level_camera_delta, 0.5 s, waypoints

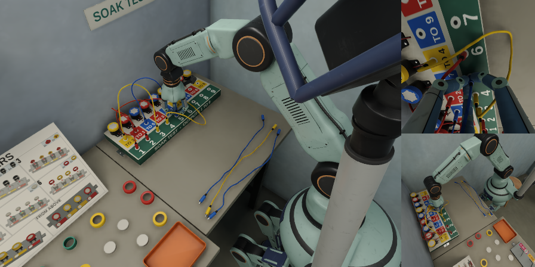R -117 722 736, -2 100 5, 11 5 -99, 3, tips 0 -6 145, 14 6 146, -7 3 145. Base. Camera 781, -2 76 65, 100 3 0

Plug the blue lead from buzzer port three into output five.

R500499500500500500526t500480501i509506500m489507500 B500500500
